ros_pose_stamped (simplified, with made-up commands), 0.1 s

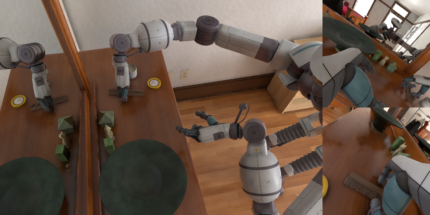R 927 -304 -1, 1 3 -100, 24 97 3, 27, tips 24 25 133, 25 92 135, 8 54 93. L 687 -26 110, 45 -79 -42, -87 -50 0, 59, tips 21 -4 153, 21 -112 155, 9 -54 92. Camera 900 469 983, -11 -55 -83, -98 19 0
right_pose: {position: {x: 0.9274, y: -0.3039, z: -0.0007}, orientation: {x: 0.120, y: 0.993, z: 0.015, w: 0.003}}
right_gripper: {position: 0.0275}
right_thumb: {thumb_x: 0.0236, thumb_y: 0.0251, thumb_z: 0.1332}
right_index: {index_x: 0.0245, index_y: 0.0916, index_z: 0.1352}
right_middle: {middle_x: 0.0084, middle_y: 0.0543, middle_z: 0.0927}
left_pose: {position: {x: 0.6868, y: -0.0258, z: 0.1101}, orientation: {x: 0.730, y: -0.423, z: 0.465, w: 0.270}}
left_gripper: {position: 0.0589}
left_thumb: {thumb_x: 0.0209, thumb_y: -0.0035, thumb_z: 0.1528}
left_index: {index_x: 0.0215, index_y: -0.1119, index_z: 0.1550}
left_middle: {middle_x: 0.0086, middle_y: -0.0539, middle_z: 0.0925}

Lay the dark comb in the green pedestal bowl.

right_pose: {position: {x: 0.9274, y: -0.3039, z: -0.0047}, orientation: {x: 0.120, y: 0.993, z: 0.016, w: 0.002}}
right_gripper: {position: 0.0230}
right_thumb: {thumb_x: 0.0246, thumb_y: 0.0275, thumb_z: 0.1331}
right_index: {index_x: 0.0255, index_y: 0.0866, index_z: 0.1352}
right_middle: {middle_x: 0.0092, middle_y: 0.0543, middle_z: 0.0928}
left_pose: {position: {x: 0.6876, y: -0.0259, z: 0.1099}, orientation: {x: 0.730, y: -0.423, z: 0.464, w: 0.270}}
left_gripper: {position: 0.0586}
left_index: {index_x: 0.0208, index_y: -0.1116, index_z: 0.1550}
left_middle: {middle_x: 0.0087, middle_y: -0.0542, middle_z: 0.0921}
